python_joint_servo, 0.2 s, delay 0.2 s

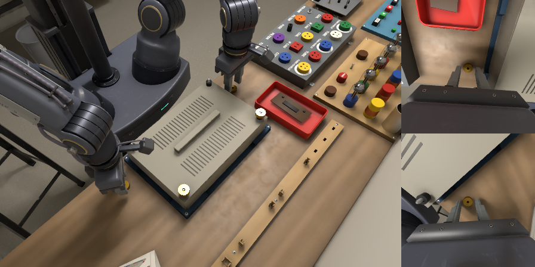R joints -11 9 -5 126 -26 50 -31, 332 -209 25, 0 0 -100, 82 -58 0, 34. L joints 16 11 26 126 -32 53 31, 335 202 25, 0 0 -100, 0 -100 0, 34. Torso joints 405. Base. Camera 664 -270 639, -39 39 -84, 74 67 -3
right.servo_j([-0.199, 0.158, -0.084, 2.204, -0.446, 0.871, -0.537])
right.gripper.move(0.034)
left.servo_j([0.272, 0.193, 0.457, 2.193, -0.551, 0.922, 0.548])
left.gripper.move(0.034)
torso.move(0.405)
base.move(0.000, 0.000, 0.000)

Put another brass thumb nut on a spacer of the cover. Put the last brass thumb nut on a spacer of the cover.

right.servo_j([-0.190, 0.185, -0.092, 2.220, -0.460, 0.826, -0.527])
left.servo_j([0.322, 0.229, 0.500, 2.208, -0.601, 0.892, 0.587])
